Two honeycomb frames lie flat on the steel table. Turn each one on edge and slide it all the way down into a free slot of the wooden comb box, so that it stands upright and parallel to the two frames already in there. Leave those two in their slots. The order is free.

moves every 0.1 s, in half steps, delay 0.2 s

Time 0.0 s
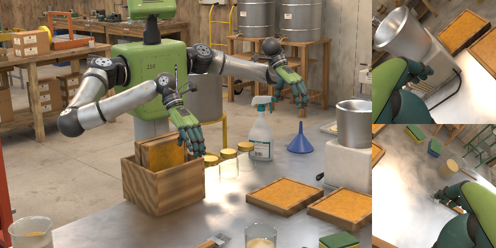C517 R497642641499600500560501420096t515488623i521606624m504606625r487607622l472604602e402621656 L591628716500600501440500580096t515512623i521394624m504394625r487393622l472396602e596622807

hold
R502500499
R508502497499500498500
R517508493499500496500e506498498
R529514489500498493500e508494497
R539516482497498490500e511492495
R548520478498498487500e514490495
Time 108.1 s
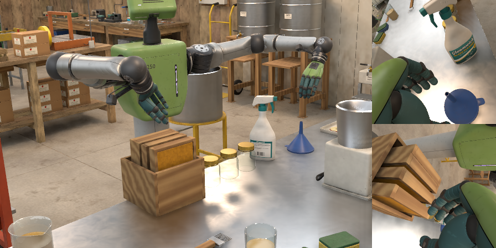C517 R476615631557582511465512593033t515523624i521571626m504571626r488572622l472574609e398574657 L623637785488599507551500586060t515491625i521416626m504416625r487415622l472414609e581592853

done
